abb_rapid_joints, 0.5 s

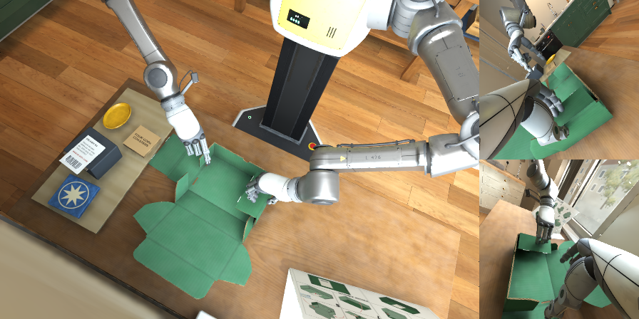R joints 78 70 -110 120 16 -7 72, 556 -139 157, 2 22 -97, 57 80 19, 63, tips 10 -4 134, 17 104 136, 7 47 80, -11 43 71. L joints 81 54 -104 112 97 -17 -34, 576 88 90, 14 -8 -99, 6 100 -8, 29, tips 15 -27 134, 24 -73 135, 6 -70 134, -11 -69 131. Torso joints 753. Base. Camera 951 109 989, -45 -14 -88, -45 89 9
T_ROB_R: MoveAbsJ [77.7,70.1,-110.2,119.8,15.7,-7.2,71.9], vmax, fine, tool0;
T_ROB_R: g_MoveTo 63.2;
T_ROB_R: Set_thumb [9.7,-3.7,134.1];
T_ROB_R: Set_index [16.6,104.5,135.8];
T_ROB_R: Set_middle [7.3,47.0,79.7];
T_ROB_R: Set_ring [-10.8,42.8,71.1];
T_ROB_L: MoveAbsJ [80.8,54.2,-104.1,111.8,96.7,-16.8,-34.3], vmax, fine, tool0;
T_ROB_L: g_MoveTo 28.7;
T_ROB_L: Set_thumb [14.7,-26.9,134.2];
T_ROB_L: Set_index [24.4,-72.9,134.6];
T_ROB_L: Set_middle [6.5,-70.5,134.0];
T_ROB_L: Set_ring [-10.9,-68.9,131.2];
Set_torso [752.8];
Set_base [0.0,0.0,0.0];

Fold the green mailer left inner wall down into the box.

T_ROB_R: MoveAbsJ [75.1,68.8,-108.2,116.2,10.6,-5.4,66.1], vmax, fine, tool0;
T_ROB_R: g_MoveTo 55.9;
T_ROB_R: Set_thumb [10.6,1.7,134.3];
T_ROB_R: Set_index [16.4,98.8,135.4];
T_ROB_R: Set_middle [7.1,47.0,80.5];
T_ROB_R: Set_ring [-10.8,43.9,71.1];
T_ROB_L: MoveAbsJ [80.8,53.6,-104.4,111.4,96.2,-16.9,-34.2], vmax, fine, tool0;
T_ROB_L: g_MoveTo 15.2;
T_ROB_L: Set_thumb [15.6,-33.3,133.3];
T_ROB_L: Set_index [24.4,-70.4,134.6];
T_ROB_L: Set_middle [6.5,-72.7,134.7];
T_ROB_L: Set_ring [-10.9,-68.8,131.2];
Set_base [0.2,0.2,0.0];
